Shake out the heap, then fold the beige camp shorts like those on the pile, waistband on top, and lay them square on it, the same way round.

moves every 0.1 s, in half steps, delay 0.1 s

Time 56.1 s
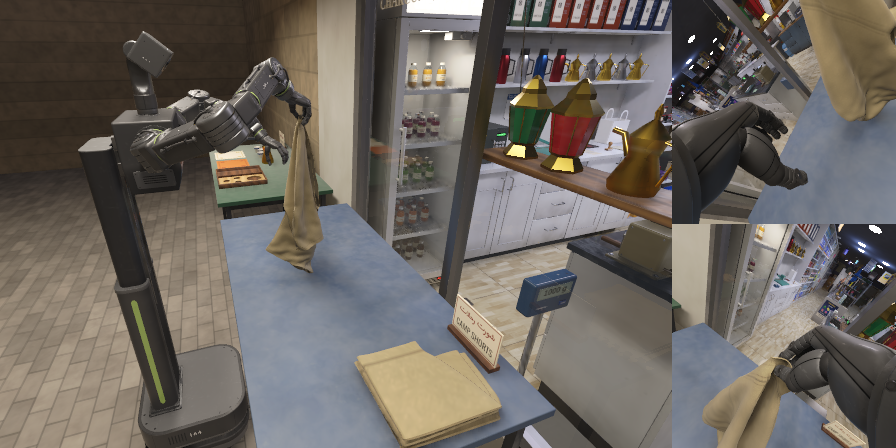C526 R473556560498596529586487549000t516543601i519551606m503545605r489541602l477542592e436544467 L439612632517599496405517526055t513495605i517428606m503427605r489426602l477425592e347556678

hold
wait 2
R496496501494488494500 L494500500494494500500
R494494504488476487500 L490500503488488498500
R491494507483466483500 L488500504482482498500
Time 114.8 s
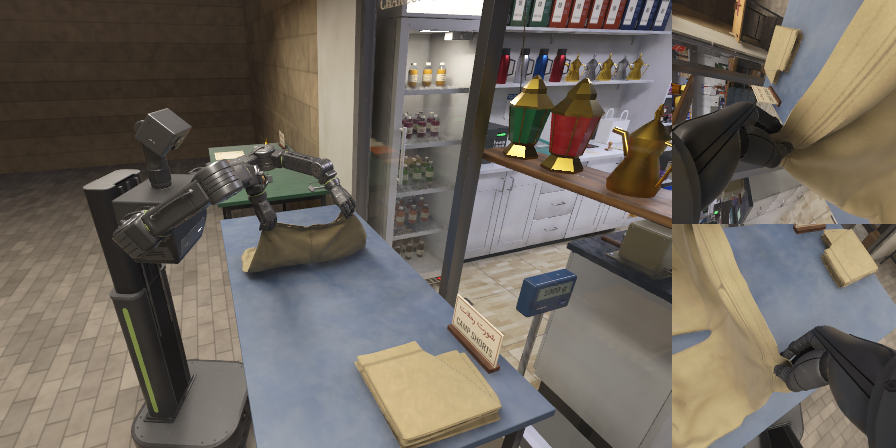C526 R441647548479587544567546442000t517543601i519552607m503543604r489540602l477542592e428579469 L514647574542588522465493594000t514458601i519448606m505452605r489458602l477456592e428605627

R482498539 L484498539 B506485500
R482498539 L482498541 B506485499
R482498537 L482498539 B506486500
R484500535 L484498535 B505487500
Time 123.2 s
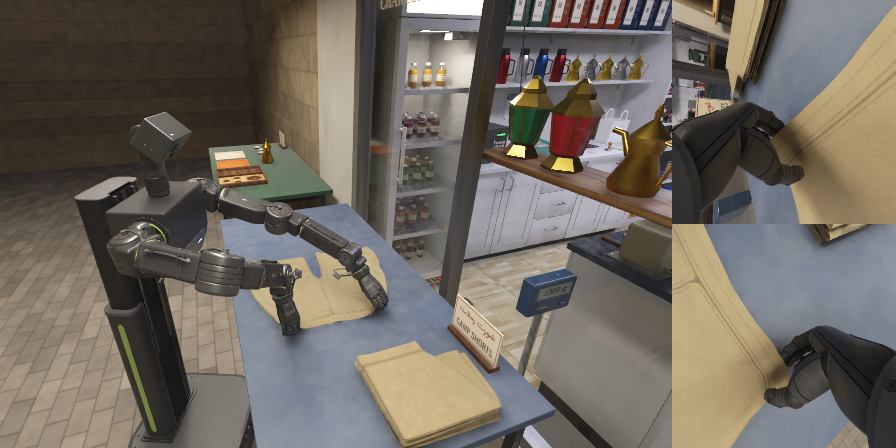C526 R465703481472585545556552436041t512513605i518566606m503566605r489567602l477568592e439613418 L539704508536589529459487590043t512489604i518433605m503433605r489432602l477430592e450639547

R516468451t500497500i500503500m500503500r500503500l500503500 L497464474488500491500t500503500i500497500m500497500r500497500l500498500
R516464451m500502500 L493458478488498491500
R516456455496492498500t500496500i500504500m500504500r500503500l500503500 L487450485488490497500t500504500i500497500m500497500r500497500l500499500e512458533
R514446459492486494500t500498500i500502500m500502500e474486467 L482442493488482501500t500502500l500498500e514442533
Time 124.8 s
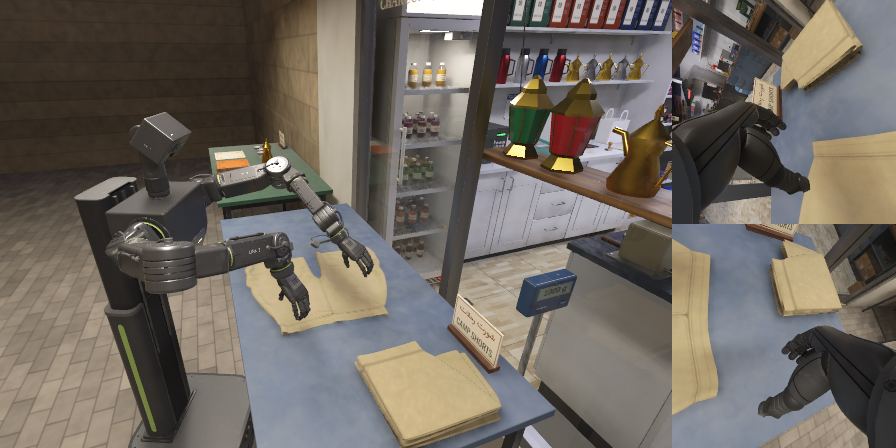C526 R473667459475595519584531457069t512498605i517580606m503580605r489580602l477579590e422598400 L520667506523595520426504567068t512501604i518420605m503420605r489420602l477419589e451604571

R495452478495472486500 L430448544486476505500i500499500m500499500
R493454478495474486500t500499500i500501500m500501500r500501500l500503499 L428448550486476505500i500499500m500499500r500499500l500498499
R491456478495474486500m500501500 L425450556488476505500t500501500m500499500e462464572
R489458479493474486500t501498500i500501500m500501500r500501500l500502499 L421452562488476505500t500501500i500499500m500498500r500498500e456466574
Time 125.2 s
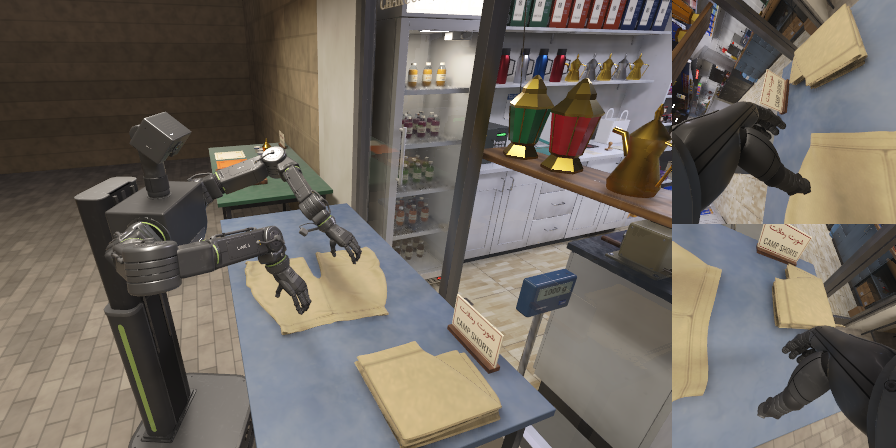C526 R472660455479597514592524469071t512497605i517582606m503581605r489582602l477582589e416595396 L509659513518597515418507557071t512503604i518419605m503419605r489419602l477418589e446598582

R487460479493474486500m500501500 L417456566488476505500e450470579
R487462479495472486500i500501500m500502500r500502500 L414458572486476505500t500501500i500498500r501498500l500499500e444478585
R485466479495472486500t500499500 L410460579486476507500e438486589
R483468479495472486500t500499500i500502500r500502500l499502499 L406462583488478507500t500502500m500499500l500499499e431492592
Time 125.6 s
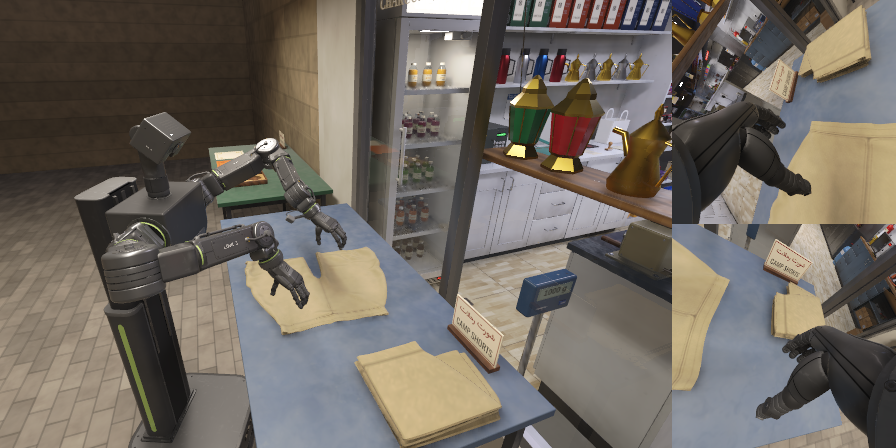C526 R471654451485599508597516482075t513496605i517583606m503583605r489583602l477582589e410596392 L497652523515598510411509545074t512504604i518417605m503417605r489417603l477417588e439593594

R481472481495474486500m500501500 L402466587488478507500r500499500e423500594
R479474481495474486500t500499500m500501500r500501500 L401468591488476505500i500499500m500498500r500498500e413508597
R477476483495474486500m500501500r500501500 L397470595488476505500l499497499e405520597
R477480483495472486500t500499500i500501500m500502500r500501500l500502499 L395474599488476505500t500501500i500499500m500498500l499496498e395534597
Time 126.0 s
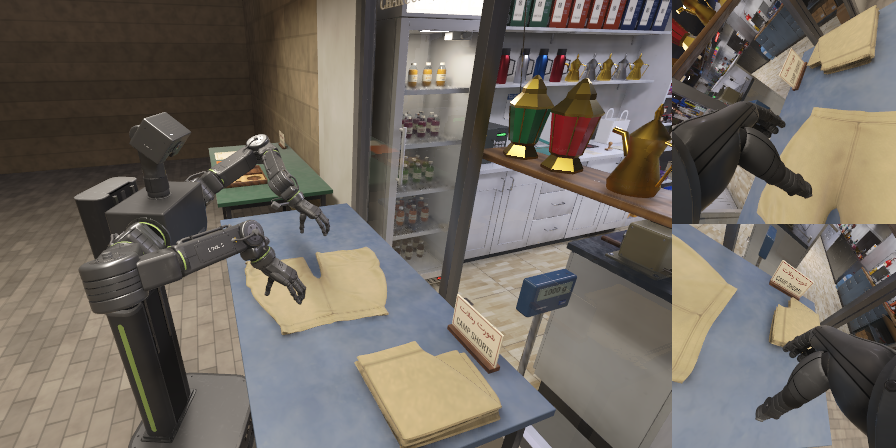C526 R468650448492600504600508496078t513494604i517585606m503584605r489585602l477583588e403598387 L482646536512599505406510533078t512506604i518416605m503416605r490415603l477418589e427592609

R475484485495472486500t500499500r500501500 L391478604488476507500e383552598
R475488485495474486500m500501500l500502499 L393482602488478507500e378566590
R481492489495482490500 L420488576492484504500
L452492544
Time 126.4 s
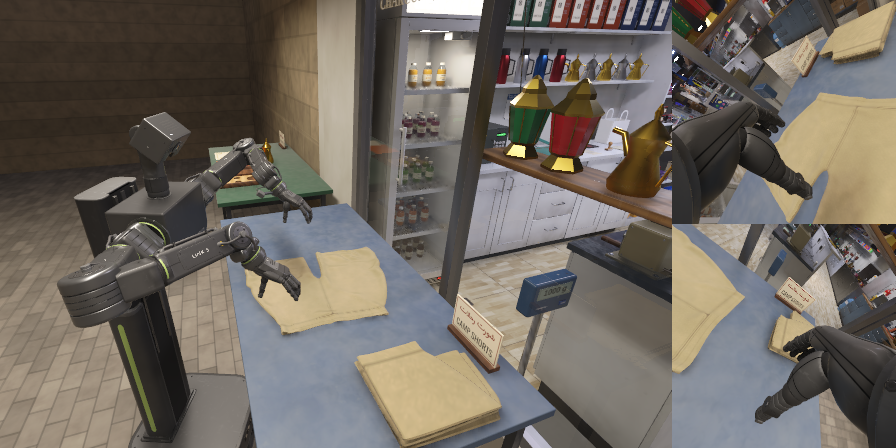C526 R465647445499600501599501511080t513493604i517585606m503586605r489586602l477585587e396602383 L466643551510599499403510520080t512507604i518415605m503414605r490414603l476415587e409599625

hold
hold
L498500502500500502500
hold
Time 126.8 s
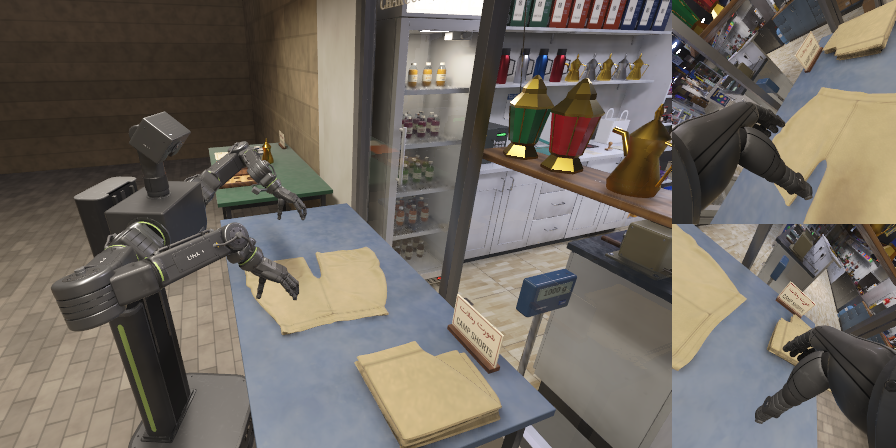C526 R465647444500600500599500514080t513493604i517585606m503586605r489586602l477585587e394603382 L462642555509600499402509518080t512507604i518415605m503414605r490414603l476414587e403603629

hold
hold
hold
L500500498
R500500502
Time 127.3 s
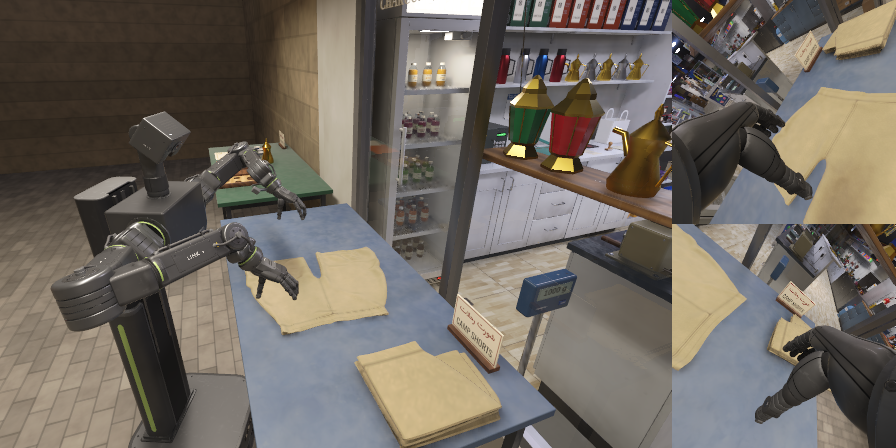C526 R464647445500600500599500514080t513493604i517585606m503586605r489586602l477585587e394603382 L462642555509600498402509518080t512507604i518415605m503414605r490414603l476414587e402603629

hold
hold
hold
B500500501
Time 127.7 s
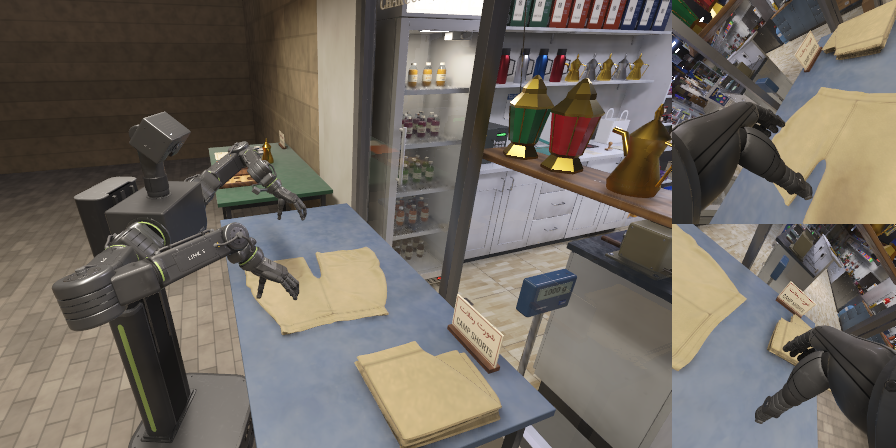C526 R465647445500600500599500514080t513493604i517585606m503586605r489586602l477585587e394603382 L462642555509600499402509518080t512507604i518415605m503414605r490414603l476414587e403603629

B497498509
B493496524
L496498500 B488492541
B484489554
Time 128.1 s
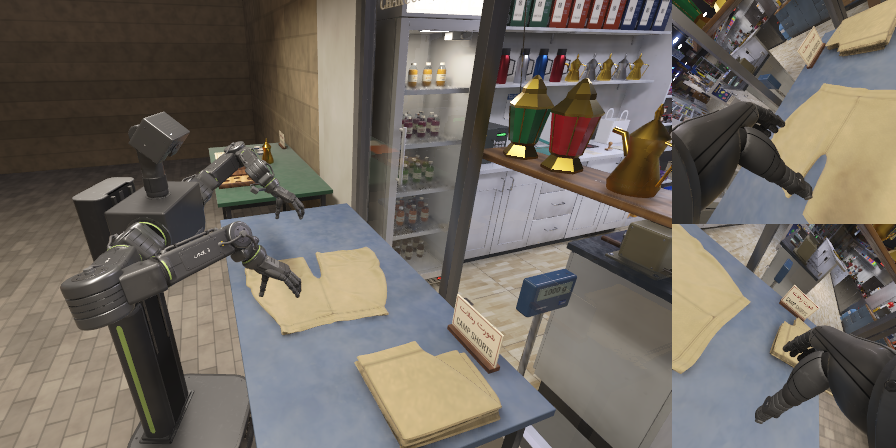C526 R466647449500600500598500518080t513493604i517585606m503586605r489586602l477585587e396603383 L458643559508600499401509513080t512507604i518415605m503414605r490414603l476414587e397603630

B481487564
B480487570
R498500498 B480486570
B481487565
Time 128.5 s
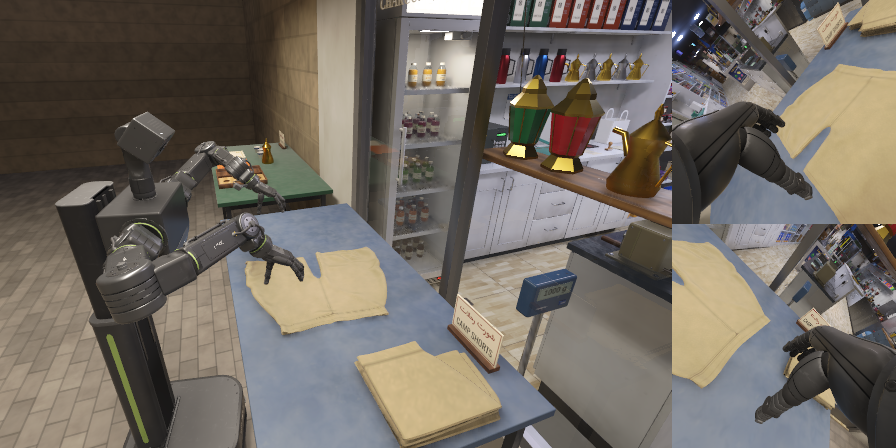C526 R466647465500600500593500536080t513493604i517585606m503586605r489586602l477585587e410603387 L438642572509600501401509494080t512507604i518415605m503414605r490414603l476414587e367603630

B484489556
B488492543
B492495526
hold
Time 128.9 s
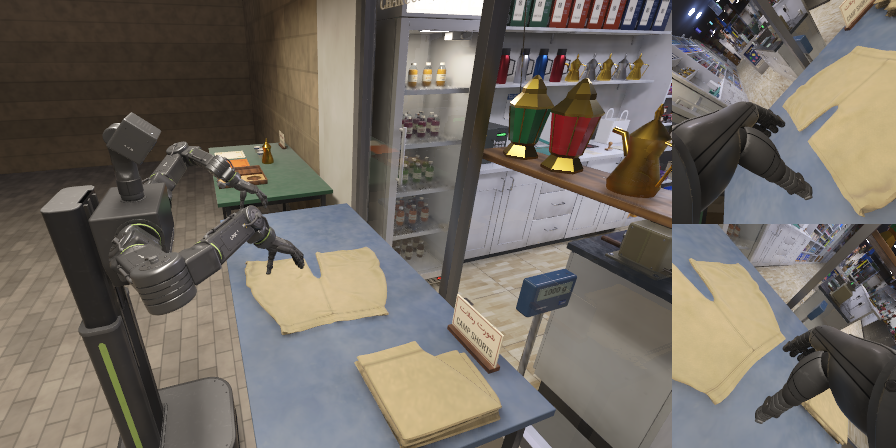C526 R465647478500600500587500550080t513493604i517585606m503586605r489586602l477585587e423603393 L421642579509600502403509479080t512507604i518415605m503414605r490414603l476414587e340603626

hold
hold
hold
hold
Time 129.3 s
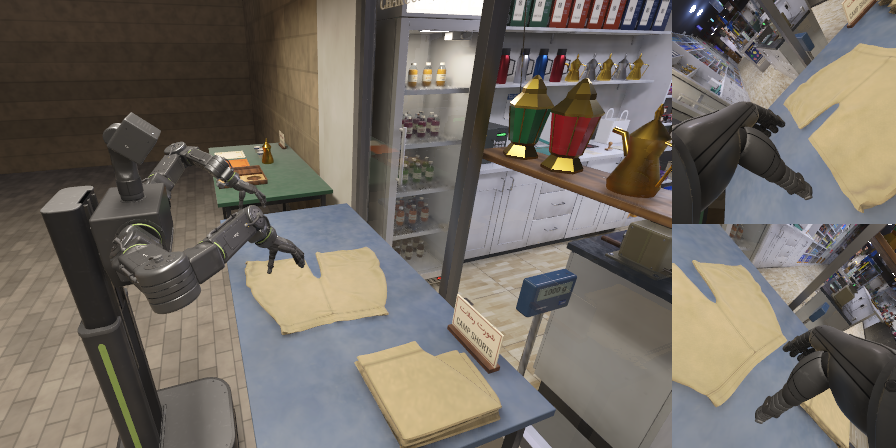C526 R465647479500600500586500550080t513493604i517585606m503586605r489586602l477585587e424603393 L421643580508600502403509479080t512507604i518415605m503414605r490414603l476414587e337603625

hold
E500510
E500530
E500547
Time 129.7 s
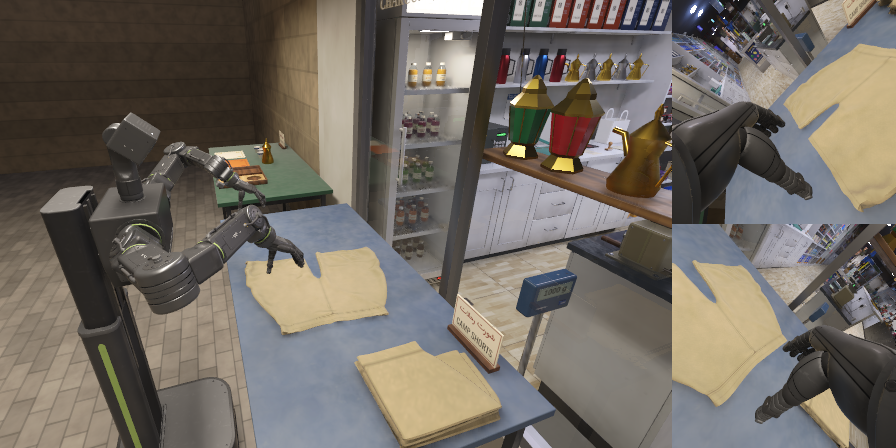C526 R465647478500600500586500550080t513493604i517585606m503586605r489586602l477585587e423603393 L420642579509600502403509479080t512507604i518415605m503414605r490414603l476414587e337603625

E500549
hold
hold
hold
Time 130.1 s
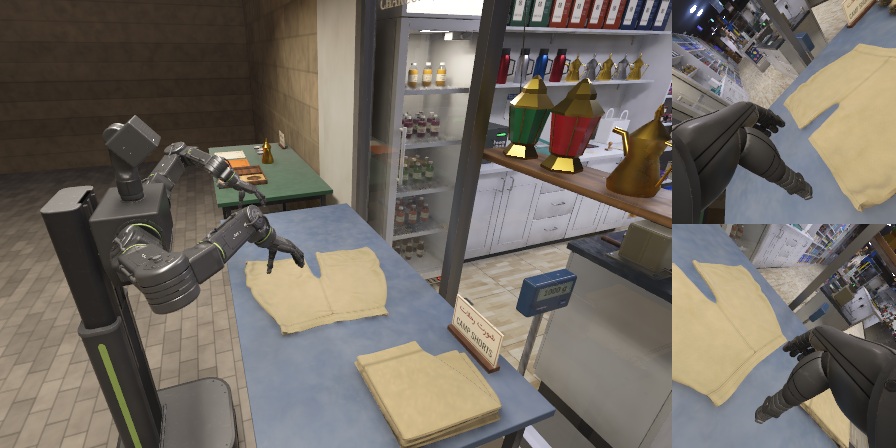C526 R465647478500600500586500550080t513493604i517585606m503586605r489586602l477585587e423603393 L420642579509600502403509479080t512507604i518415605m503414605r490414603l476414587e337603625

hold
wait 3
B497500500
B487500501
B475500502
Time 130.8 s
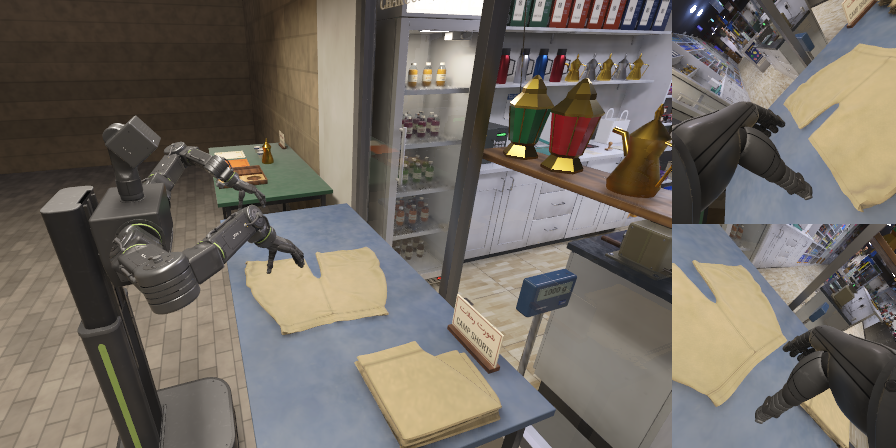C526 R465647478500600500586500550080t513493604i517585606m503586605r489586602l477585587e423603393 L420642579509600502403509479080t512507604i518415605m503414605r490414603l476414587e337603625

B469500502
B474500502
hold
hold
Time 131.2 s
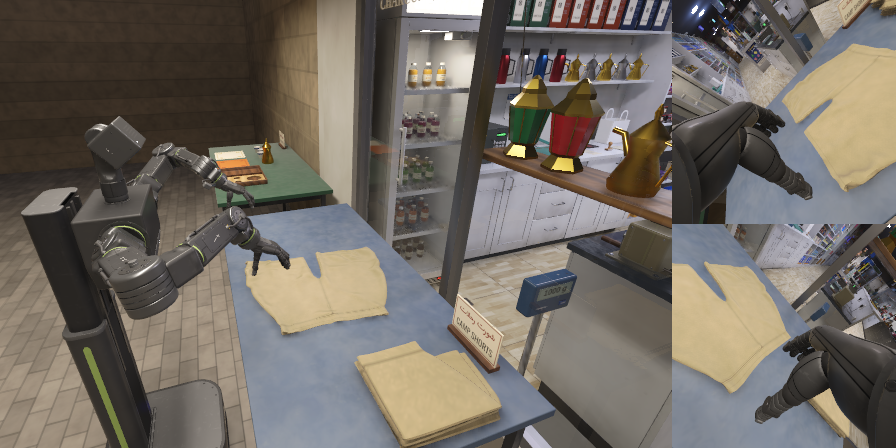C526 R455647475500600500586500551080t513493604i517585606m503586605r489586602l477585587e413603390 L410642576509600502403509478080t512507604i518415605m503414605r490414603l476414587e325603621

hold
hold
hold
hold
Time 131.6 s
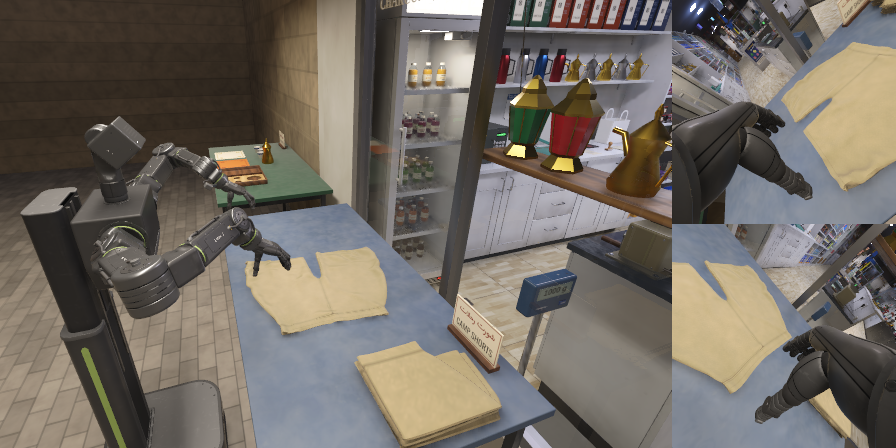C526 R456648476500600500586500551080t513493604i517585606m503586605r489586602l477585587e413603390 L410643577508600502403508478080t512507604i518415605m503414605r490414603l476414587e326603621

hold
hold
hold
hold
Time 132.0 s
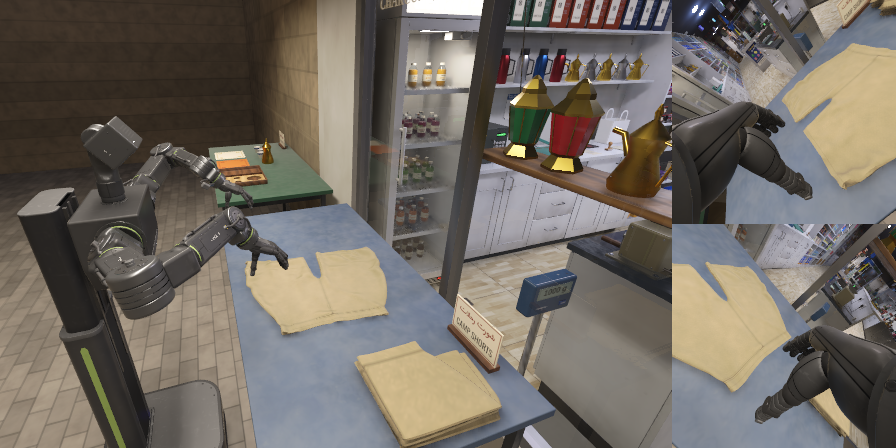C526 R454647475500600500586500551080t513493604i517585606m503586605r489586602l477585587e413603390 L409642576509600502403509478080t512507604i518415605m503414605r490414603l476414587e325603621

hold
hold
hold
hold
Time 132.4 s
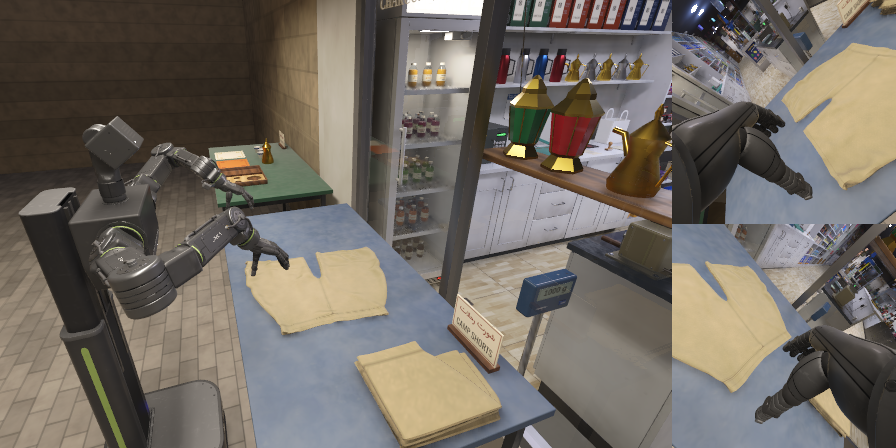C526 R454647475500600500586500551080t513493604i517585606m503586605r489586602l477585587e413603390 L409642576509600502403509478080t512507604i518415605m503414605r490414603l476414587e325603621

R503528503500504500500t500502500i500499500m500498500r500499500l500499501 L512530502499500502500t500499500i500502500r500501500
R508556507501508498500t500508502r500497500l500498501 L525560503t501492502i499505501m500502500r500503500l500503502
R511582510501510498500t500502500i500501499r500498500 L533586503499502504500t500498500i500502500r500501500l500499500
R514592514501510498500t500502500i500501499m500496500r500496500l500498501 L535596502t500494501i500503501r500503500l500502501
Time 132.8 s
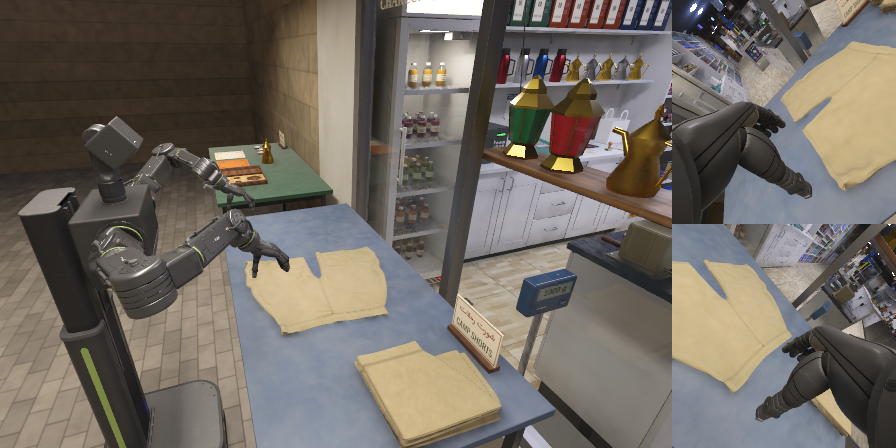C526 R455650476500600500587500550075t513496605i517582606m503584605r489585602l477584588e414603391 L410646576508600502403508478076t512505605i518417605m503415605r490416603l476415587e327604621

R512594513501510498500t500500499i500502499l500498501 L529600502499502504500t500481501i500510501m500505500l500503501
R512594513501512498500t500502500i500502499m500496500r500496500l500498501 L520602499499502504500t500499499i500503500r500503500l500503502
R510594512501512498500i500503498r500498500l500498501 L510602495t500504499i500498499m500501500r500503500l500502501
R512594513501512498500t500503500i500500498m500497500r500497500l500497501 L503602492499500502500t500494499i500503500m500504500r500504500l500502501
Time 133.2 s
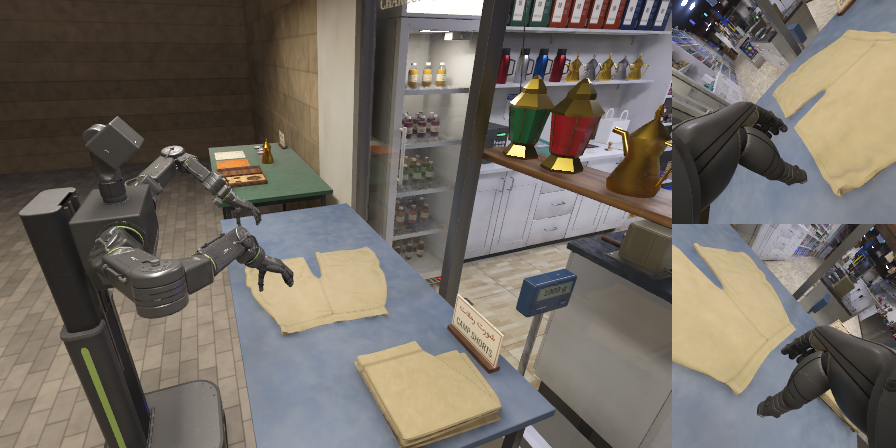C526 R457665478501600500590499544069t513498605i517579607m503580605r489580602l477582589e419606394 L416661577506600501402506479057t513492606i518425606m503419605r490419603l477420590e334607622

R512594515503512497500t500502500i500503499m500499500r500499500l500498501 L499604491t500502500i500499500m501500500l500502501
R512594515503512497500t500514500i500498500m500496500r500499500 L496604492t501489500i500506500m500504500r500503500l500503501e534548500
R512594513501512498500t500502499i500501499m500497500r500498500l500498501 L491606490499498502500t500504499i500499499m500502500r500501500e535554498
R512594513501510498500t500501499i500496499m500496500r500496500l500496501 L487606489t500499500i500500499r500503500l500502501e530552500
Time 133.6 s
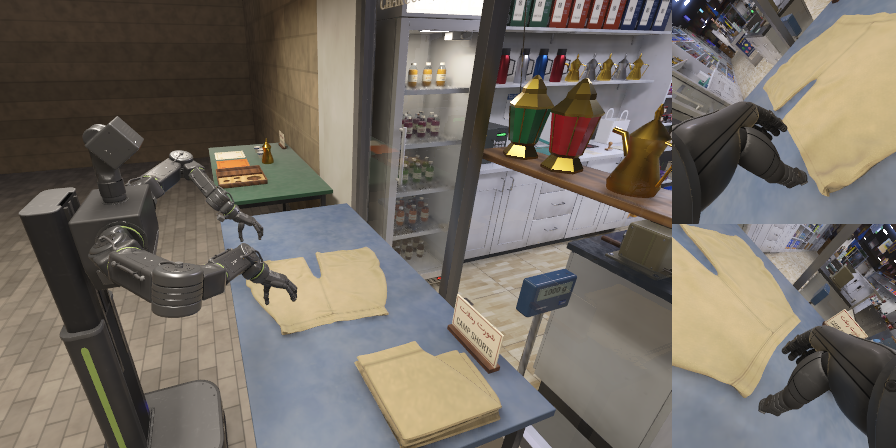C526 R460680480502600501592498538063t513504605i517581606m503578605r489578602l476579590e425611400 L416677576504600501402504479058t513494606i518424606m504421605r490423602l477422591e340612622

R514594514501510498500t500500499i500502500m500498500 L481606487t501484498i500508500m500507500e530554498
R512590513501510498500t501517499i500494501m500494500 L478602485t500501500i500502500m500501500
R509566510501508498500t500499500i500497499m500499500 L481574489t501487498i500509500m500506500e512550496
Lt499510500i500497500m500499500e503536497
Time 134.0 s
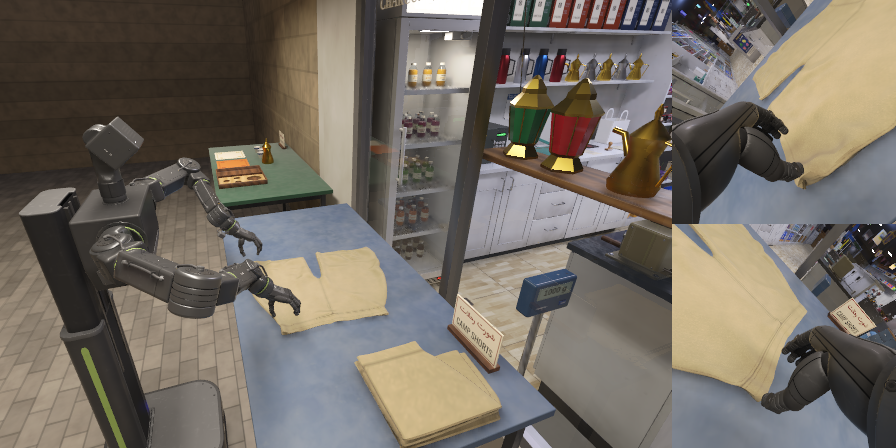C526 R462694482503600501594497533053t513510604i517578606m503573605r489575602l477575591e430618406 L414694574504600501402504478044t513485605i518430606m503427605r490425602l477424591e344621622

R499514502m500502500 L493516495500498500500
Ri500499500 Lt499511500m500498500
Rt500499500
hold
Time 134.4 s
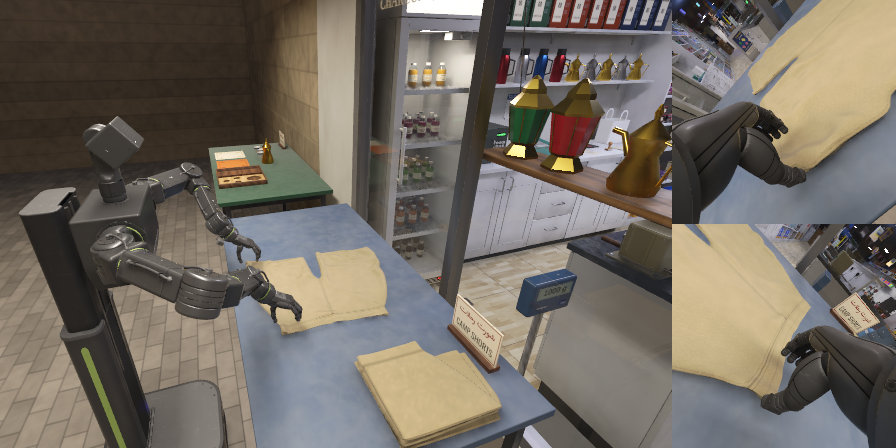C526 R463699483503600501595497531056t513505604i517575605m503573605r489574602l476575591e431620408 L413699573503600501403504478054t512493605i518427606m503426605r490425602l477424591e344625621

hold
hold
R499514497 L499514496
R501528496 L503528492
R501540496 L503540491
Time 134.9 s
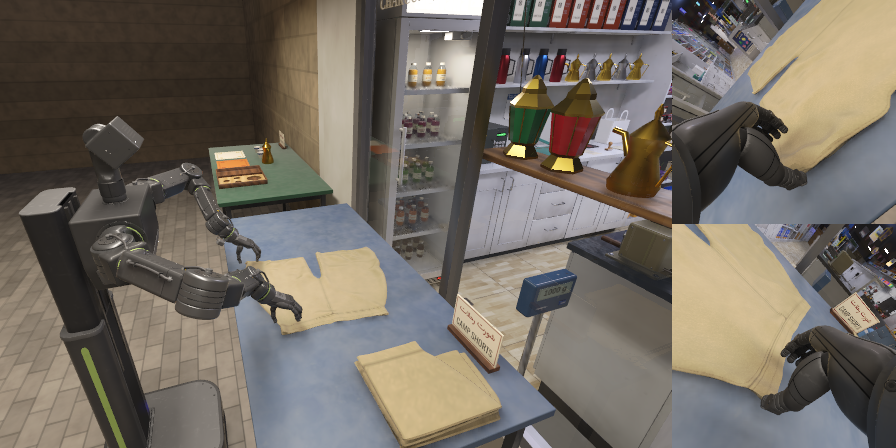C526 R463700483503600501595497531056t513505604i517574605m503573605r489574602l476575591e431621408 L413700573503600501403503477056t512495605i518427606m503426605r490425602l477424591e345625621

R501540496 L505540491
R501536498 L503536491
R499530497 L502528494
R501522498 L499522496
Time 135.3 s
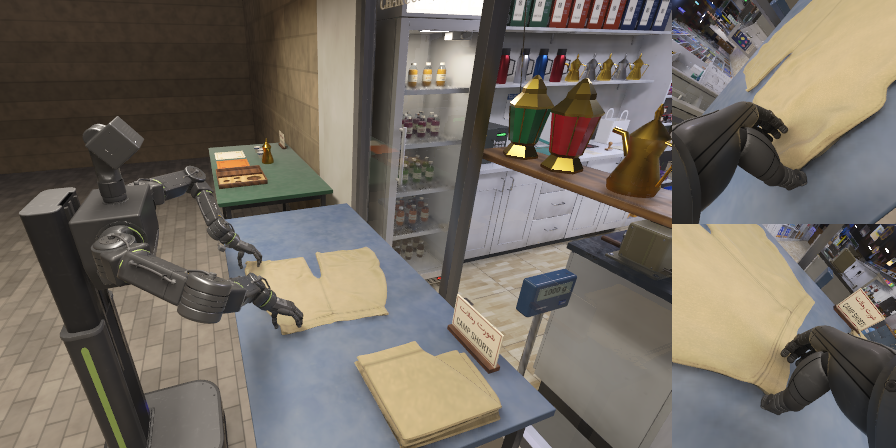C526 R463706482503600501595497531056t513505604i517574605m503573605r489574602l476575591e432624410 L414706572503600500403503477056t512495605i518427606m503426605r490425602l477424591e348629620

R499516497 L499516497
R498512499 L499512497
R498510499 L500510500
R498508499
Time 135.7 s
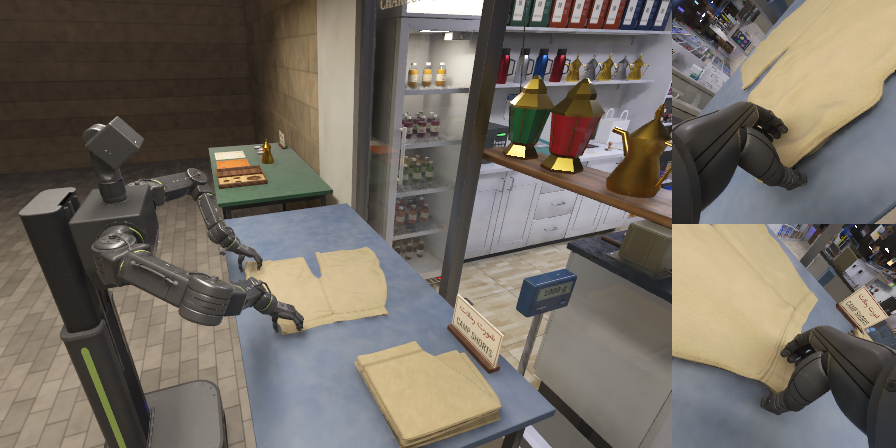C526 R464709482503600501595497531056t513505604i517574605m503573605r489574602l476575591e432626410 L414709571503600500403503477056t512495605i518427606m503426605r490425602l477424591e349631620

L498506499
Ri501500500
hold
Ri501499500 Lt501500500
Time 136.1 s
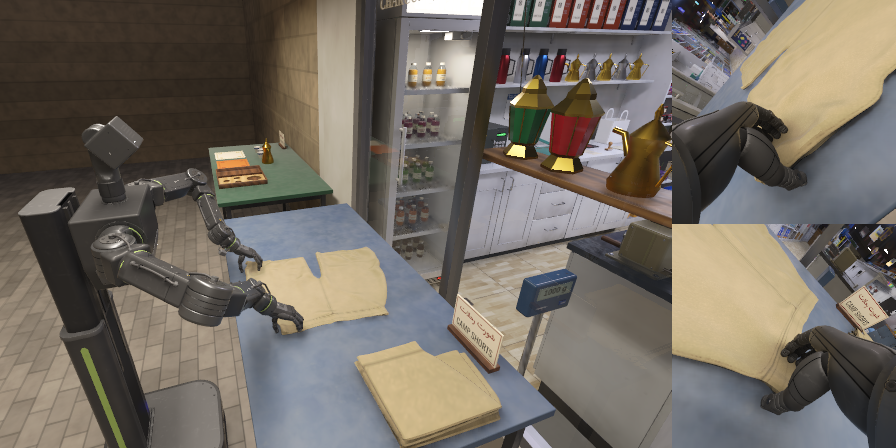C526 R463710482504600501595496531056t513505604i517574605m503573605r489574602l476575591e432626411 L414710571503600500403503477056t512495605i518427606m503426605r490425602l477424591e350631619

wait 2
R500504500t500504500i500498500m500499500r500495500l500495501 L500504500r500505500l500504500
R502504501t500513500i500494500m500497500r500493500l500494501 L502504501t501490500i500504500m500503500r500506500l500506500
R504504501t502527496i499486499m500493499 L504504501t502476497i500512499m500507499
Rt502532493i499483498m500491499r500496500l500497500 Lt502469495i500515499m500509499
R504504499t503532488i499479496m500487498r500494500l500494500 L504504501t504461487i499521496m500514498r499505500l500504500
